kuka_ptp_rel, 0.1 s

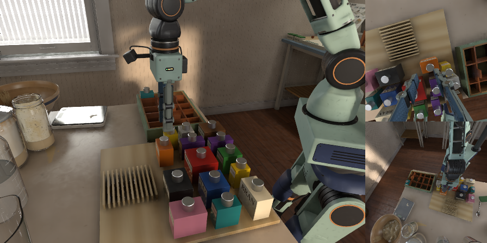R joints 5 29 40 99 -22 60 12, 477 206 157, 1 0 -100, 50 -86 1, 41. Torso joints 426. Base. Camera 291 762 480, 21 -85 -49, -97 -25 2

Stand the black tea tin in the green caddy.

PTP_REL {A1 -3.26, A2 0.28, A3 -0.08, A4 0.10, A5 -0.25, A6 -0.31, A7 3.35}
